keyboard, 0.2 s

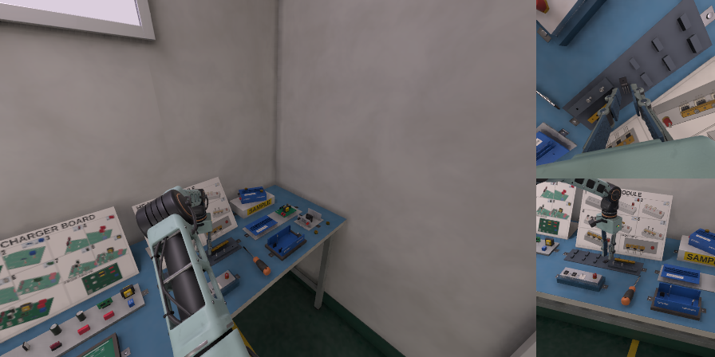R -287 674 670, 0 100 0, -95 0 -31, 24. Base. Camera 1569, 0 42 91, 100 0 0

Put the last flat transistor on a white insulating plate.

> f11
